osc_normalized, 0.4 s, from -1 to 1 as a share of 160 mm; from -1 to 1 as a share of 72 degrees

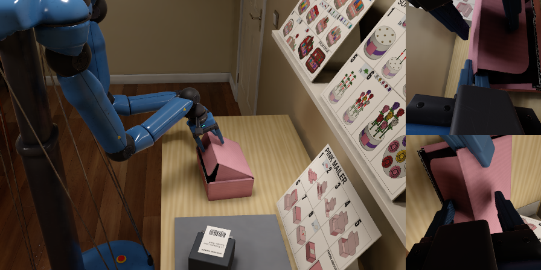R 497 72 148, 39 3 -92, 92 6 39, 71. L 517 146 143, 60 -70 -39, -54 0 -84, 7. Base. Camera 321 -1268 1049, 9 84 -54, 100 -10 1

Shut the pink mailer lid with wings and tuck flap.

[-0.029, -0.004, -0.110, 0.004, -0.044, 0.002, -0.49, -0.040, -0.004, -0.078, 0.009, -0.097, 0.002, 1.00, 0.000, 0.000, 0.000]
